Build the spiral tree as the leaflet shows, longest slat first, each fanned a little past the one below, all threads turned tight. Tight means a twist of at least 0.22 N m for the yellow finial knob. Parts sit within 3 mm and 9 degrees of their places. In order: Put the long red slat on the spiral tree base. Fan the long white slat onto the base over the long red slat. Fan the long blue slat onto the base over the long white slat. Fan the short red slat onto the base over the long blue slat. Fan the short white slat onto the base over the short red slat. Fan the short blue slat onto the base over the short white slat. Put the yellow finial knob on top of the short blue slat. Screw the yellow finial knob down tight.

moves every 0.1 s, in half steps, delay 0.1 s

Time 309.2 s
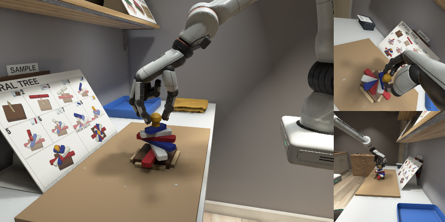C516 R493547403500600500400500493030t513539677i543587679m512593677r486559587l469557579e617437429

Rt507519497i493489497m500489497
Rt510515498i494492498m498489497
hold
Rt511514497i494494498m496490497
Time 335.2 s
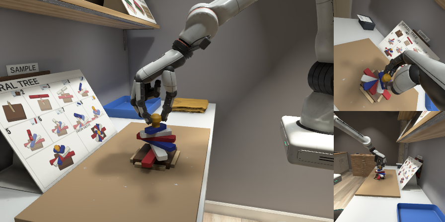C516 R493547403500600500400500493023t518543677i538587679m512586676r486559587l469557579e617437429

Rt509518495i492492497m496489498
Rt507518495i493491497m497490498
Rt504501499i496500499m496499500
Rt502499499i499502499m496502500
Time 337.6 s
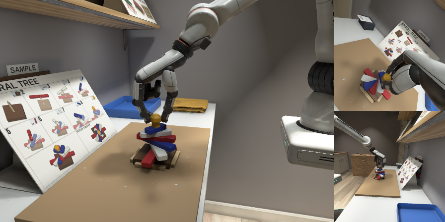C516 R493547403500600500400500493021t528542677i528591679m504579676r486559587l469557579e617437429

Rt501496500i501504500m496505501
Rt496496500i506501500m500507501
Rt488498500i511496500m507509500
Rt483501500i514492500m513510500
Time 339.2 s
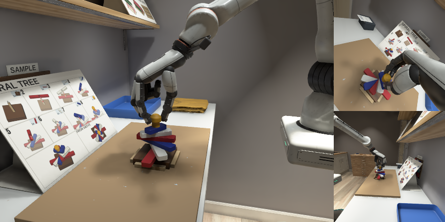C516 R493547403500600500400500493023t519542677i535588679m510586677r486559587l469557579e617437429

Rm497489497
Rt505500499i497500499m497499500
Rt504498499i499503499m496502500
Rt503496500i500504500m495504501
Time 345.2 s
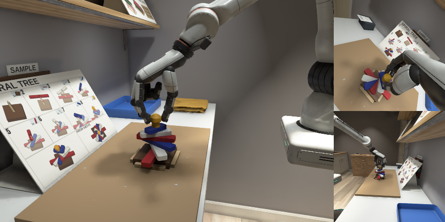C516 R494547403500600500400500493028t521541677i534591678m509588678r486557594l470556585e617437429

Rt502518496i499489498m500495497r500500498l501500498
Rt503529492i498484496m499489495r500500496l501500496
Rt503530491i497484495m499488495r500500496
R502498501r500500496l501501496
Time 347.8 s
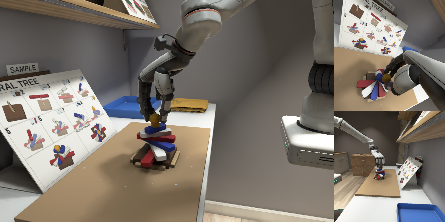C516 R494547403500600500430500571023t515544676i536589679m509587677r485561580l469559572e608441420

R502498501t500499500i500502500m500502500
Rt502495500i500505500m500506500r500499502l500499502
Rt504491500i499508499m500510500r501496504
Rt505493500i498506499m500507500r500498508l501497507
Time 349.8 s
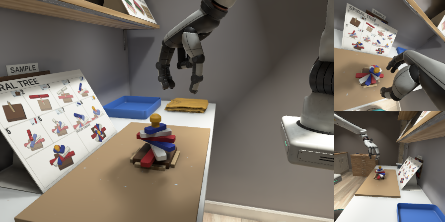C516 R511523398499600500431499572070t521521676i534612678m509612677r486558594l470555585e626435426

hold
hold
hold
hold
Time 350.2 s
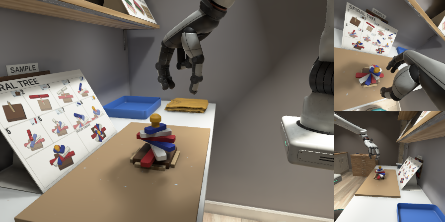C516 R511523399500600500431500572070t521521676i534612678m509612677r486558594l470555585e626435426

hold
hold
hold
hold
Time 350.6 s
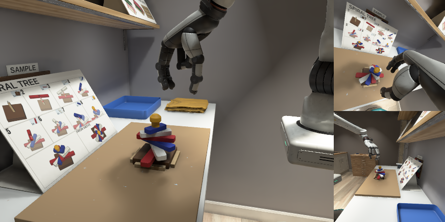C516 R511523399500600500431500572070t521521676i534612678m509612677r486558594l470555585e626435426

done
